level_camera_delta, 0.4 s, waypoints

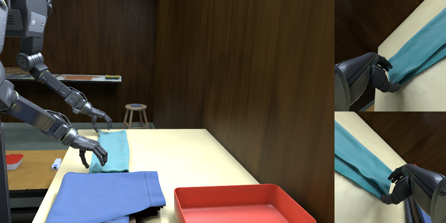R -237 419 943, 24 97 3, 96 -25 12, 45, tips 12 11 104, 18 68 105, 3 68 105, -10 68 102, -23 70 92. L -301 419 1358, 24 97 4, -96 24 -15, 45, tips 12 -11 105, 18 -68 106, 3 -68 105, -11 -69 102, -24 -70 92. Base. Camera 454, 1 23 97, 100 -4 0

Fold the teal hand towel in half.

R500440483498474508504t500497500i500502500m500503500r500502500l500503500 L501440479500525508504t500502500i500498500m500498500r500498500l501498500
